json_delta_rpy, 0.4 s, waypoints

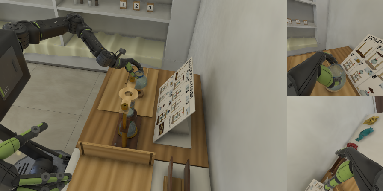R 443 -416 1306, 70 65 -29, 57 -75 -33, 96, tips 15 -12 123, 21 106 124, 4 106 125, -13 107 122, -28 104 102. L 590 331 949, 70 -19 -69, -26 -97 0, 46, tips 15 -17 124, 24 -77 125, 7 -79 125, -10 -41 57, -22 -41 52. Base. Camera 607 -656 1699, 2 73 -68, 100 4 7

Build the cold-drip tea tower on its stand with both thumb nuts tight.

{"right": {"position": {"x": -0.3, "y": 0.2, "z": 0.2}, "index": {"index_x": 0.0, "index_y": -0.1, "index_z": 0.0}, "ring": {"ring_x": 0.0, "ring_y": -0.1, "ring_z": 0.0}}, "left": {"position": {"x": 12.8, "y": -32.7, "z": 48.9}, "rotation": {"roll": 0.0, "pitch": 0.1, "yaw": -3.6}, "grip": 0.33, "thumb": {"thumb_x": 2.1, "thumb_y": -20.0, "thumb_z": -4.0}, "index": {"index_x": -1.0, "index_y": 11.2, "index_z": -1.8}, "middle": {"middle_x": -0.3, "middle_y": 10.0, "middle_z": -2.0}, "ring": {"ring_x": -0.5, "ring_y": -0.6, "ring_z": -0.5}, "little": {"little_x": 0.6, "little_y": 0.7, "little_z": 0.6}}, "base": {"forward": 0.1, "left": -0.1, "turn_left": 0.0}}
